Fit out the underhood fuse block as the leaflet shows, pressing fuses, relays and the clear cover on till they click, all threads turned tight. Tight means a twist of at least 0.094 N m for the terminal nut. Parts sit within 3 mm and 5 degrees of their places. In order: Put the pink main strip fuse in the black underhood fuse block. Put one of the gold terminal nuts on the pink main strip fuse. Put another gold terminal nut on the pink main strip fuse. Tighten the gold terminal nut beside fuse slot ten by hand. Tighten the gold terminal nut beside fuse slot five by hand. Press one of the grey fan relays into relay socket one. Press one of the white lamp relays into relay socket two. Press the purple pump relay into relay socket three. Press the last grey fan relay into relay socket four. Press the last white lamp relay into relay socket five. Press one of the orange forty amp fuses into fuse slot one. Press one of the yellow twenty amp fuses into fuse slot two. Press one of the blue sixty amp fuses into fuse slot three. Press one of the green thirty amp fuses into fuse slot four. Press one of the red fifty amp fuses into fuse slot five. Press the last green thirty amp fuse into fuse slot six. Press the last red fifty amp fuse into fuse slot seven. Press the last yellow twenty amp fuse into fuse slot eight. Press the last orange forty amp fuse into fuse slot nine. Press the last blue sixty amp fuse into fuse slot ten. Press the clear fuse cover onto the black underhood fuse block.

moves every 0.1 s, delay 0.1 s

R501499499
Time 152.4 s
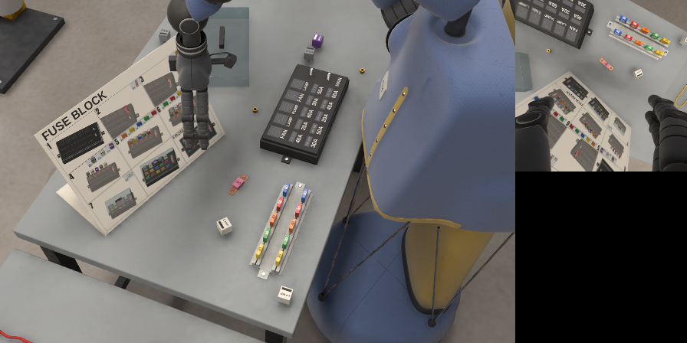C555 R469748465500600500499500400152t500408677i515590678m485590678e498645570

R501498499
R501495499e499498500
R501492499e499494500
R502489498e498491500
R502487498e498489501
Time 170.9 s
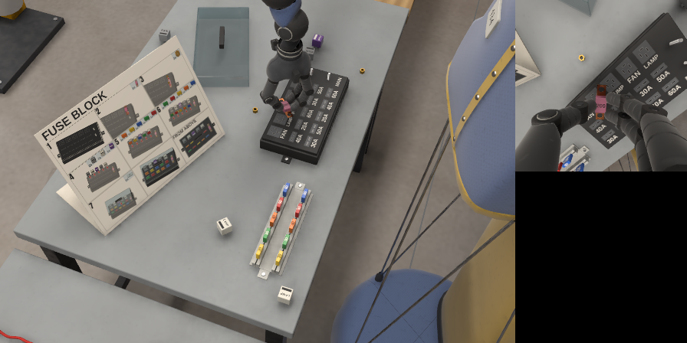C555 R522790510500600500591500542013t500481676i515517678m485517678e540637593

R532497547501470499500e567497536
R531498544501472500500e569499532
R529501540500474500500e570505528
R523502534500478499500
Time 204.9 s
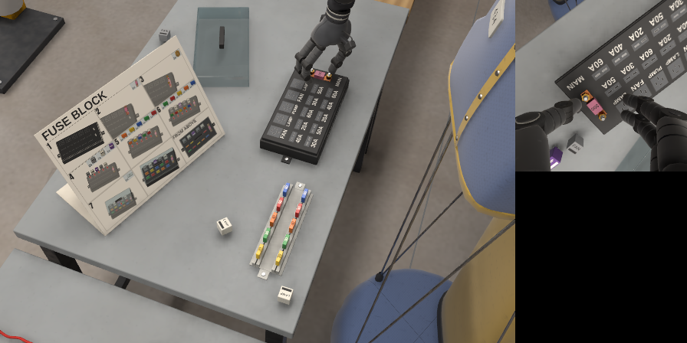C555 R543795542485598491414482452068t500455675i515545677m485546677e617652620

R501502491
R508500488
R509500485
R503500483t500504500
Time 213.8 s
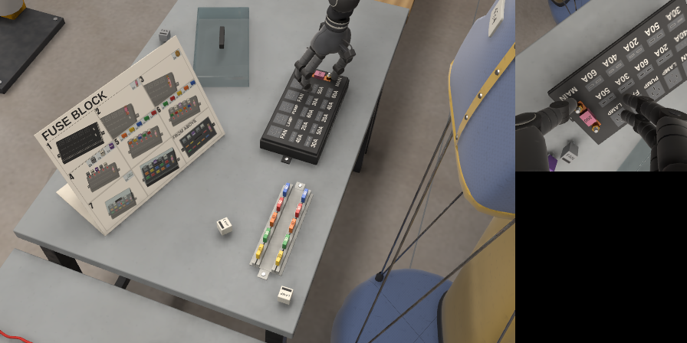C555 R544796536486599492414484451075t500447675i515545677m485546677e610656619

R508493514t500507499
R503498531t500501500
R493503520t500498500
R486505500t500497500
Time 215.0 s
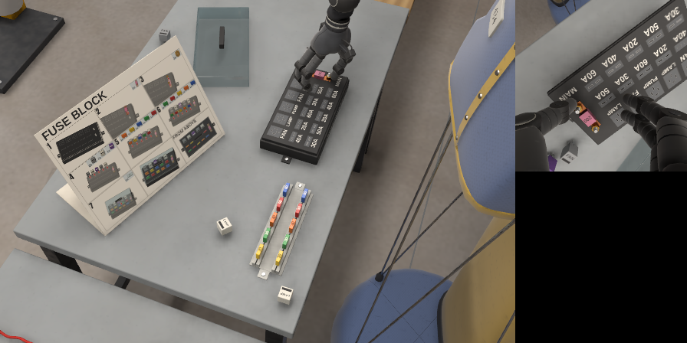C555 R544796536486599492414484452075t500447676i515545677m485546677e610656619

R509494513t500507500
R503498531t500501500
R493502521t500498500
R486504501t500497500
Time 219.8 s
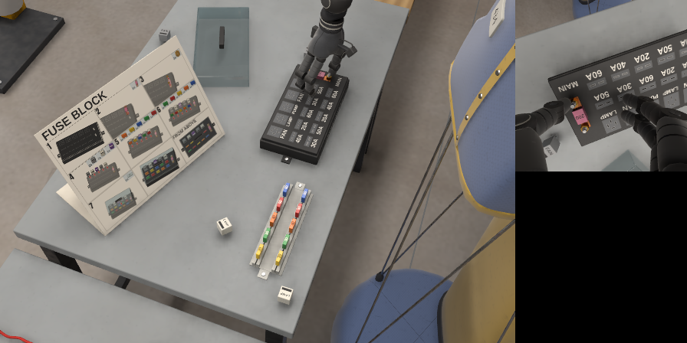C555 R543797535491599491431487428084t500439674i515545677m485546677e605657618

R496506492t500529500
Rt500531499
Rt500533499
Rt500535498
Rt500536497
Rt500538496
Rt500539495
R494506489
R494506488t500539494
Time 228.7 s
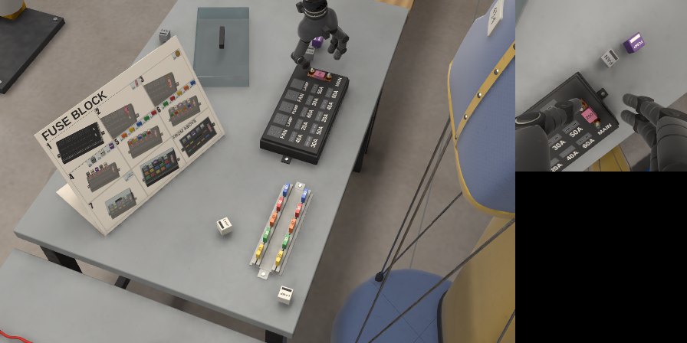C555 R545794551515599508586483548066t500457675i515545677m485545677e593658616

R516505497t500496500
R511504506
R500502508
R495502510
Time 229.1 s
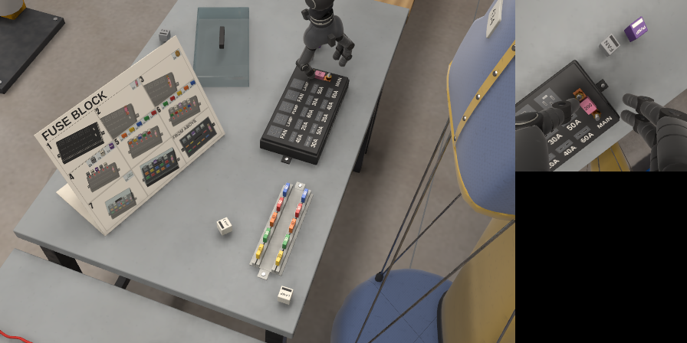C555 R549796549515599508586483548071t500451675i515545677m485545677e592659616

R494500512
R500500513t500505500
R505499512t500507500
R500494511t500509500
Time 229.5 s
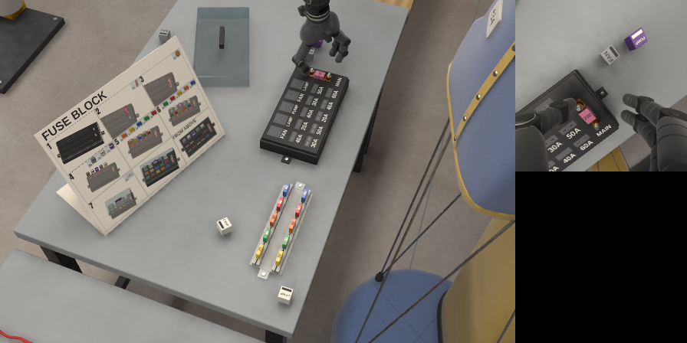C555 R547796553515599508586483549077t500446675i515545677m485545677e594658616

R493490506t500512500
R494493485t500510499
R499498466t500502500
R509503476t500497500
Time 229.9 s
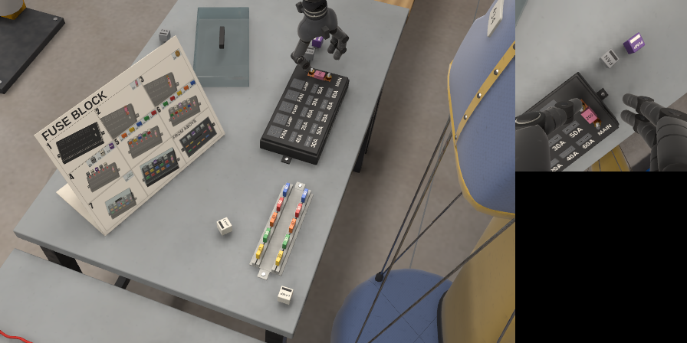C555 R545794551515599508586483548066t500457675i515545677m485545677e593657616

R516505496
R511504507t500497500
R501502508
R495501509
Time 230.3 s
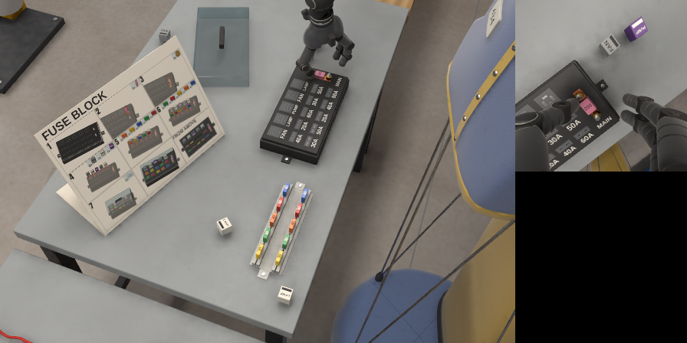C555 R549796549515599508586483548072t500451675i515545677m485545677e592659616

R494500512t500503500
R499500513t500505500
R504499512t500507500
R500494511t500509500
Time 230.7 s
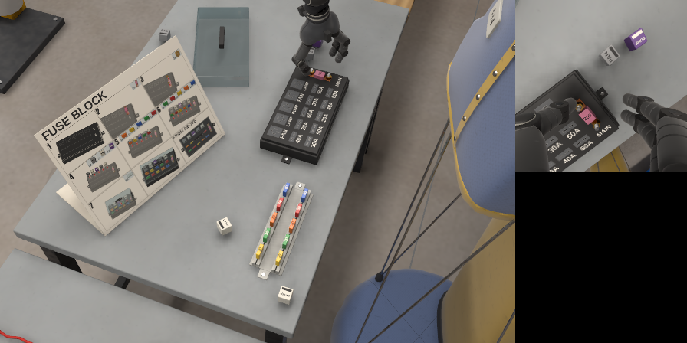C555 R546796553515599508586483548076t500447676i515545677m485545677e594659616

R494491505t500511499e497495500
R494493484t500510499e484501497
R498497467t500501500e476507494
R509503477t500497500
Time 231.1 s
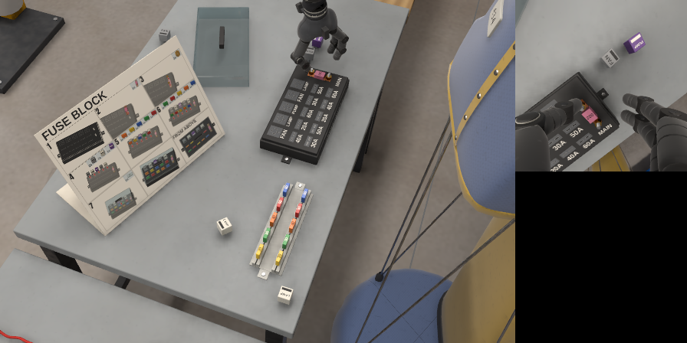C555 R545794551515599508586483548066t500457675i515545677m485545677e593657616

R517505496
R512504506t500497500
R500502508
R495501510
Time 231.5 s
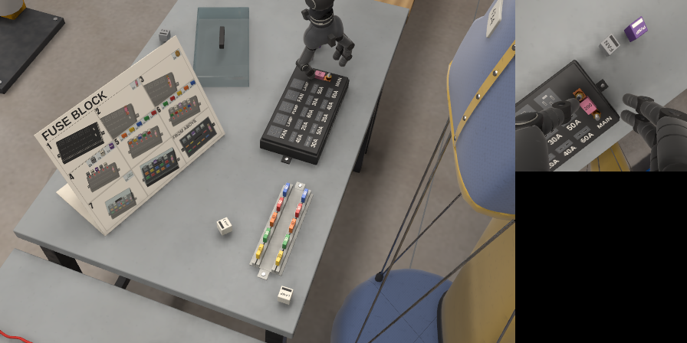C555 R549796549515599508586483548071t500451675i515545677m485545677e592659616

R495500512
R500500512t500505500
R504499513t500507500
R500495512t500509500
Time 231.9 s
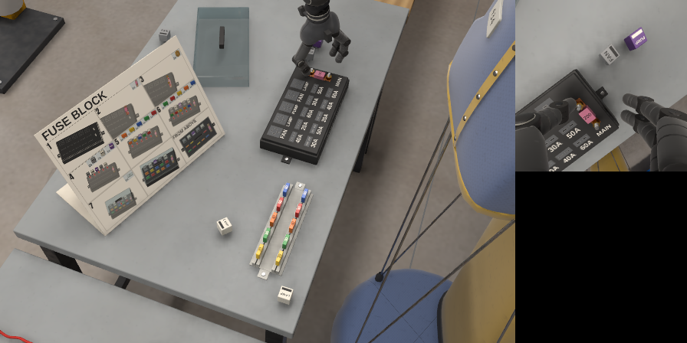C555 R547796553515599508586483549077t500446675i515545677m485545677e594658616

R494491505t500512500
R494492484t500510499
R498497466t500502500
R508503477t500498500
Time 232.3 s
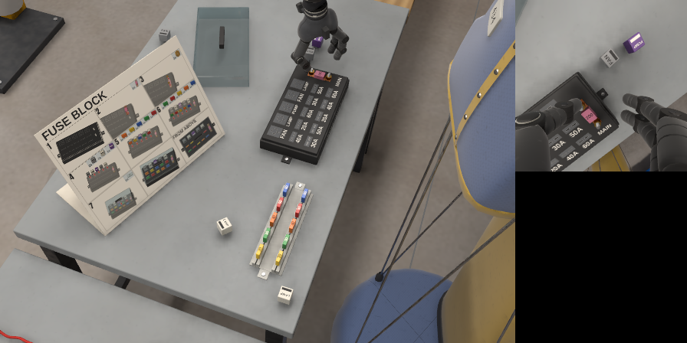C555 R545794551515599508586483548066t500457675i515545677m485545677e593658616

R516505496t500497500
R511504506t500497500
R501502508e506494503
R495501510
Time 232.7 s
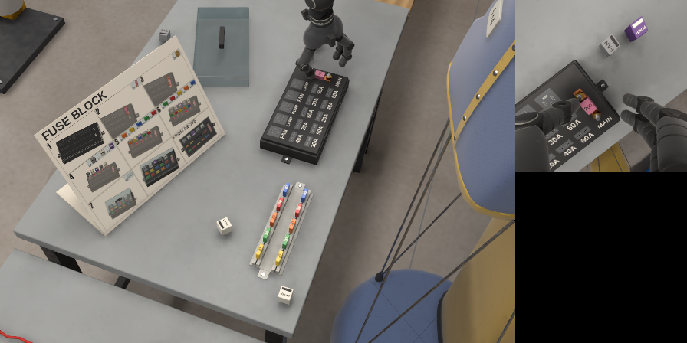C555 R549796549515599508586483548071t500451675i515545677m485545677e592660616

R494500512
R500500513t500505500
R505499513t500507500
R500495511t500509500
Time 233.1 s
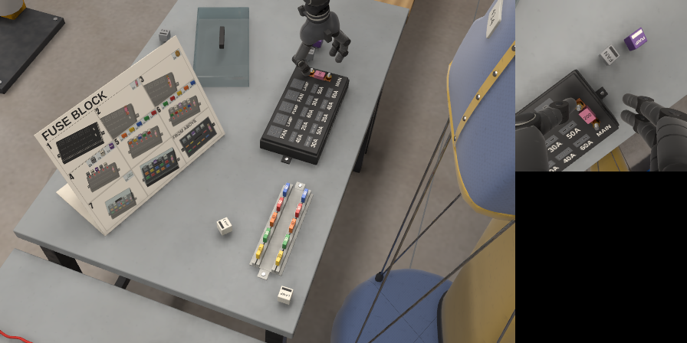C555 R547796553515599508586483548077t500446676i515545677m485545677e594658616

R493491505t500512499
R494492484t500510499
R499498467t500501500
R509503477t500497500
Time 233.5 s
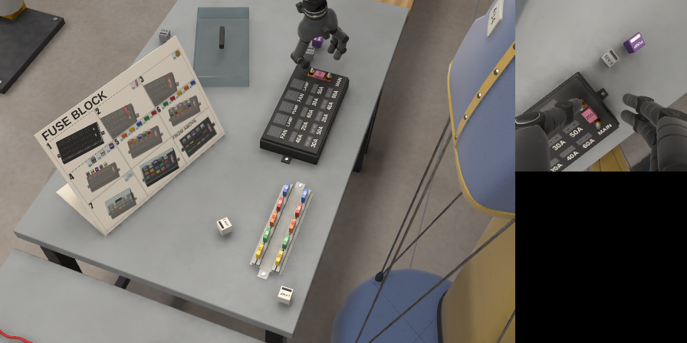C555 R545794551515599508586483548066t500457675i515545677m485545677e593657616

R516505496
R511504506
R501502508t500499500
R495501509
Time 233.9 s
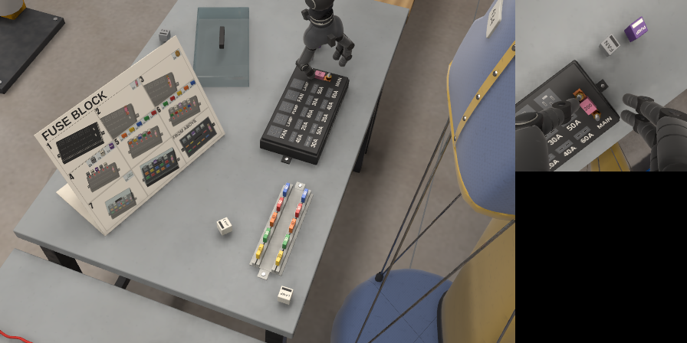C555 R549796549515599508586483548071t500451675i515545677m485545677e592659616

R494500512
R500500513t500505500
R505499512t500507500
R500494511t500509500
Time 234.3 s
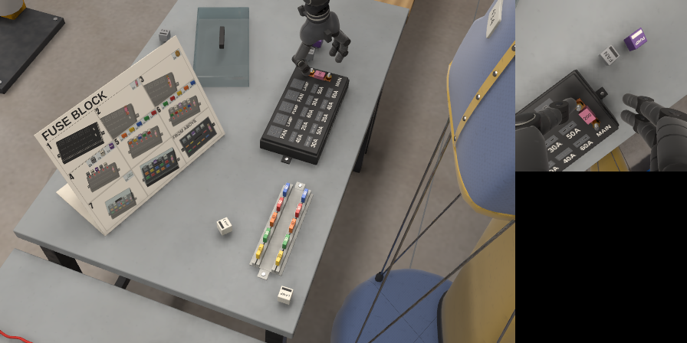C555 R547796553515599508586483548077t500446675i515545677m485545677e594658616

R493490505t500512500
R494493484t500510499
R498498466t500501500e473505494
R500500474t500497500e480504495
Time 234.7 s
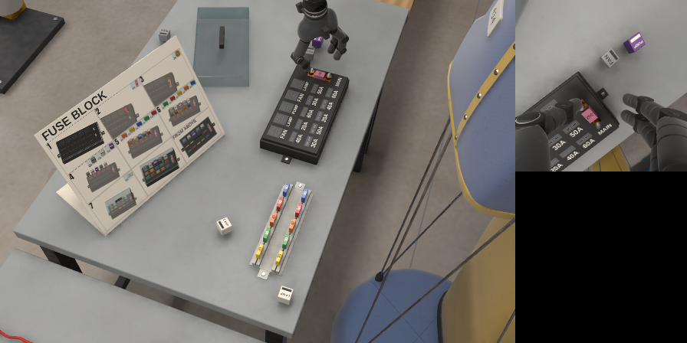C555 R545794551515599508586483548066t500457675i515545677m485545677e593658616

R499499490t500496500
hold
hold
hold
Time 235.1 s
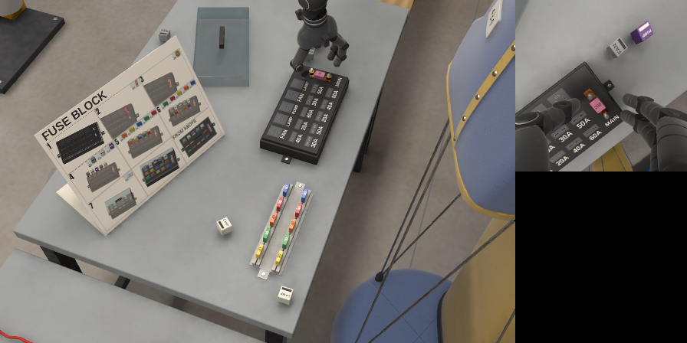C555 R545794547515598509586483548069t500453675i515545677m485545677e587659615

hold
R510501501
R517504505
R511504507
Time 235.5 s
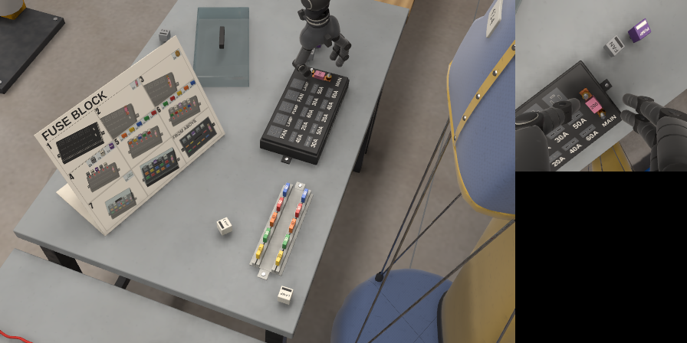C555 R547795548516598508586482548070t500453675i515545677m485545677e589659615

R499502507
R494501509
R494500511t500503500
R500500512t500505500
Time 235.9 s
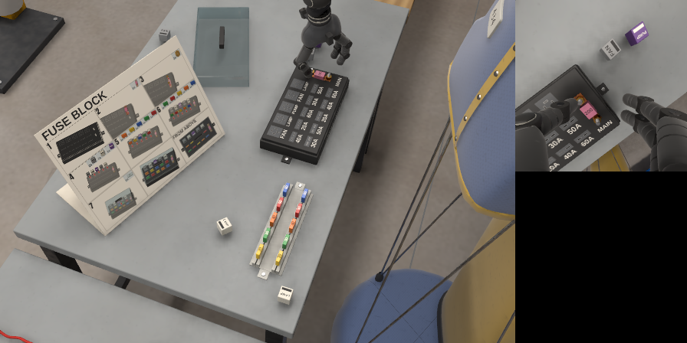C555 R547796551515599508586483549074t500449675i515545677m485545677e592659616

R505499513t500507500
R501494512
R494490505t500511500
R493493483t500509499
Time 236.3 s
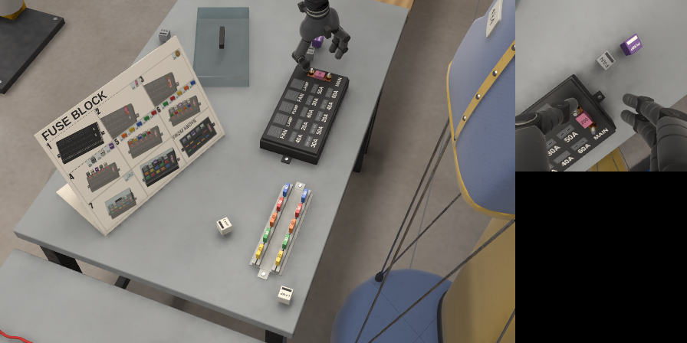C555 R546795556515599508586483548071t500452675i515545677m485545677e596657617

R498498466t500501500
R509503477t500498500
R516505496t500497500
R511504506t500497500
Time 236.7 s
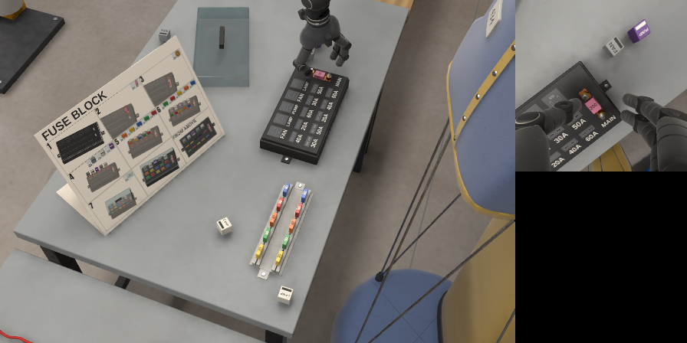C555 R547795548515598509586482548068t500455675i515545677m485545677e590660615

R501502508
R495501509t500501500
R494500511e504495502
R499500513t500505500e507494502
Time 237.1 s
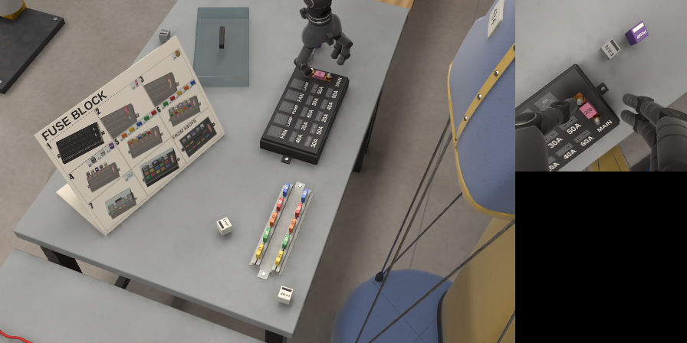C555 R547796551515599508586483549074t500448675i515545677m485545677e592659616

R504499513t500507500
R501494512t500508500
R494490505t500511500
R494493484t500509499
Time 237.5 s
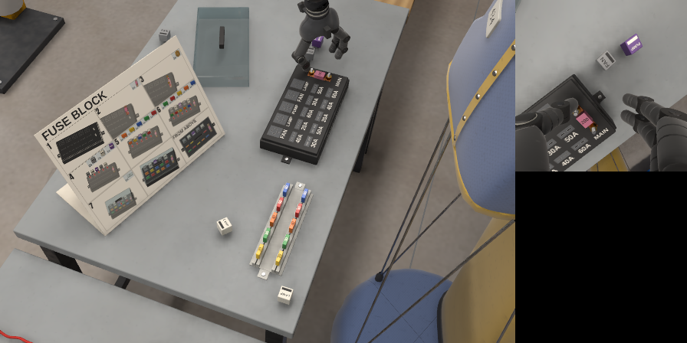C555 R546795556515599508586483548071t500452675i515545677m485545677e596657617

R499499466t500501500
R509503476t500497500
R516504496
R511503507
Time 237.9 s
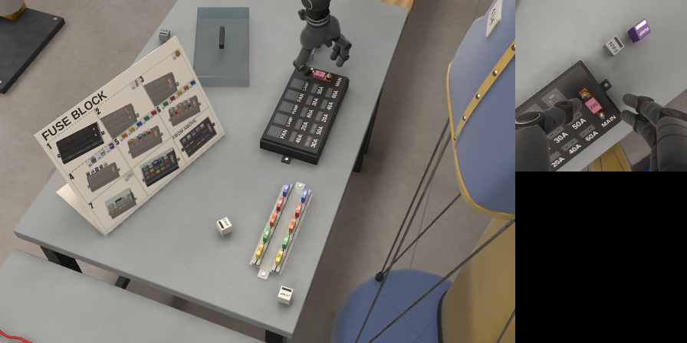C555 R547795547515598509586482548068t500455675i515545677m485545677e589660615

R501502508
R495502509
R494501512
R500500513t500504500
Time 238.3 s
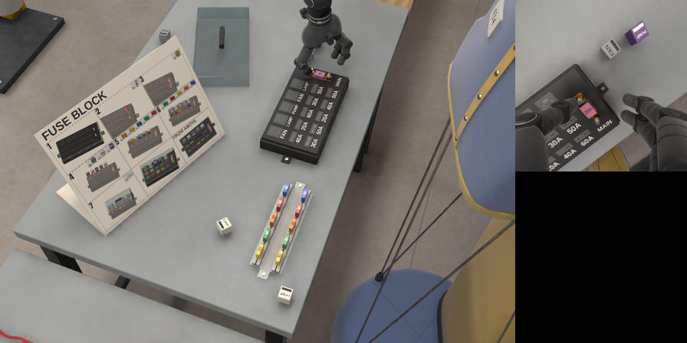C555 R547796551515599508586483549074t500449675i515545677m485545677e592659616

R505499513t500506500
R500495511t500509500
R493491505t500511499
R494492484t500509499e483499497
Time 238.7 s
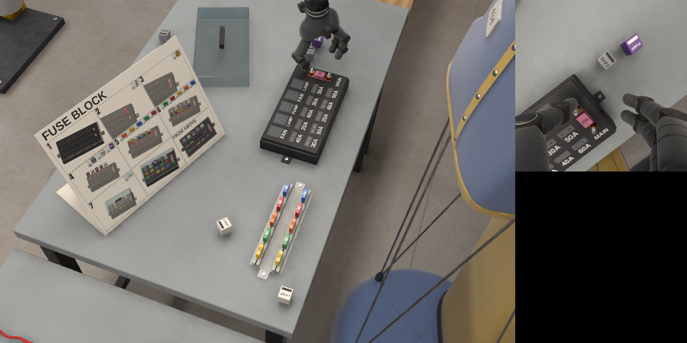C555 R546795556515599508586483548071t500452676i515545677m485545677e596658617

R499498467t500501500
R508503477t500498500
R516505496t500497500
R511504506
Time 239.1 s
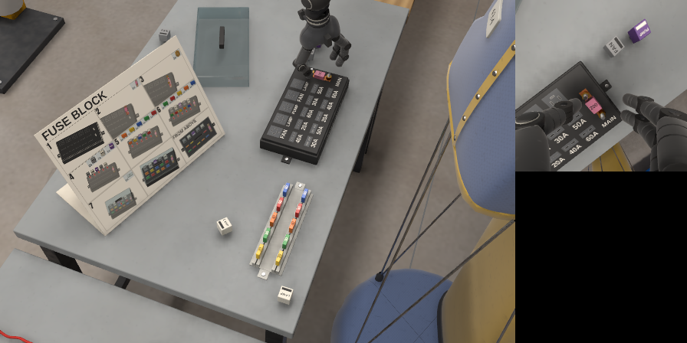C555 R547795548515598509586482548068t500455675i515545677m485545677e589659615

R501502508
R495501509
R494500511
R500500513
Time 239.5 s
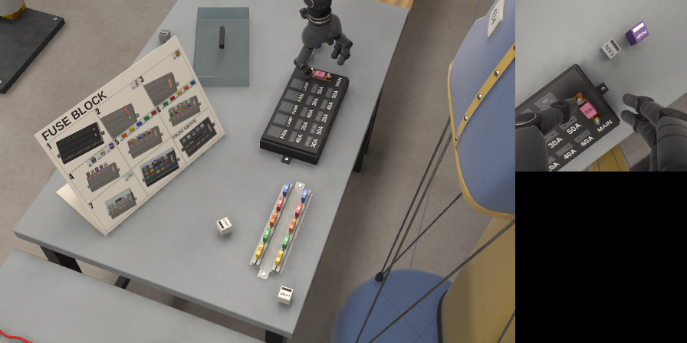C555 R547796551515599508586483549074t500449675i515545677m485545677e592659616

R504499514t500506500
R500494512t500509500
R494490505t500511500
R494493484t500509500
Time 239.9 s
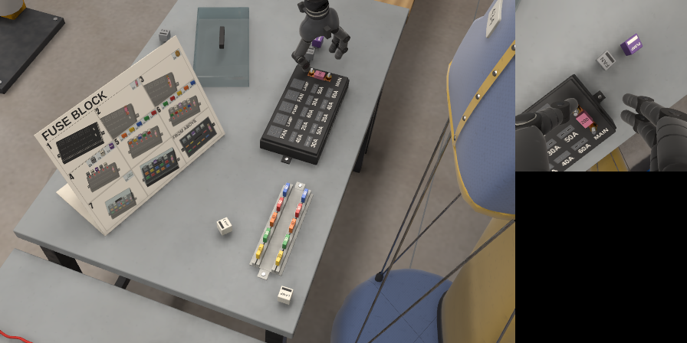C555 R546795556515599508586483548071t500452675i515545677m485545677e596657617

R498498466t500501500
R508503476t500498500
R516505496t500497500
R511504507
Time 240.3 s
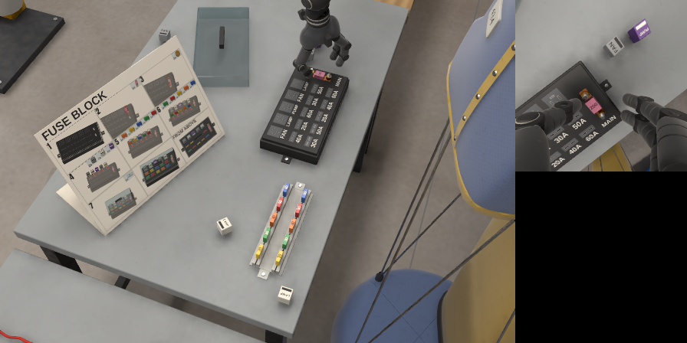C555 R547795548515598509586482548068t500455675i515545677m485545677e589660615

R501502508
R496501508t500501500
R494500510t500502500
R496500507t500505500
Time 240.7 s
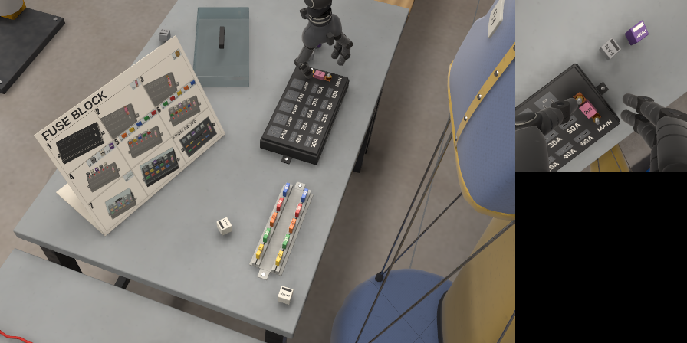C555 R547796551515599508586483549074t500449675i515545677m485545677e592659616

R499499504
R496495501t500507500
R492491500t500508500
R489492499e492496499
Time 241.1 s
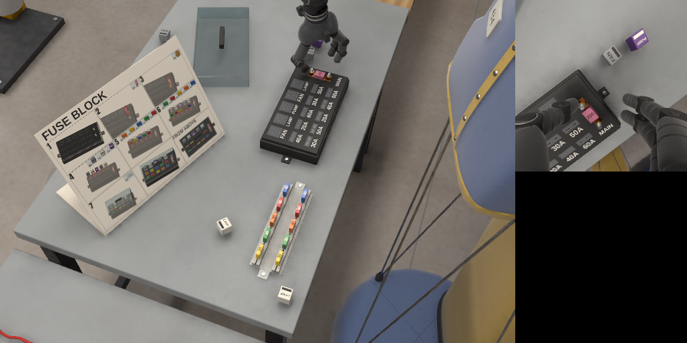C555 R545795552515599508586483548070t500453675i515545677m485545677e593659616

R490495498t500500499
R493497498t500498500
Rt500497500
hold
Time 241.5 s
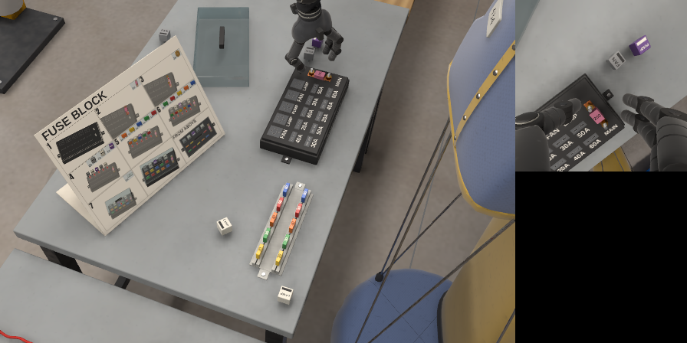C555 R541794552515598508586482548068t500455675i515545677m485545677e589658615

hold
R502498497500489500500
R502498495500479500500
R502500495500476500500
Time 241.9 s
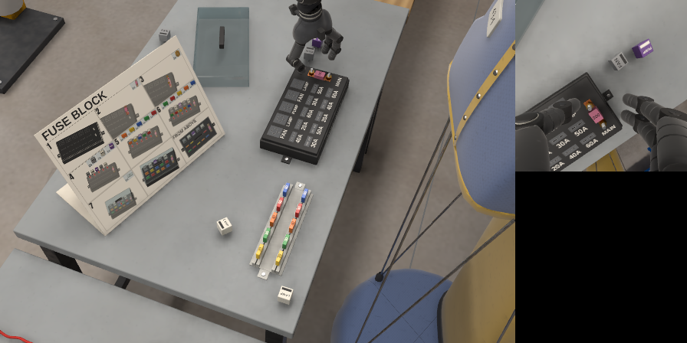C555 R541794552514598510580483558069t500453675i515545677m485545677e589658615

R503503497500477500500
R506505500500486500500
R508505503
R509504507
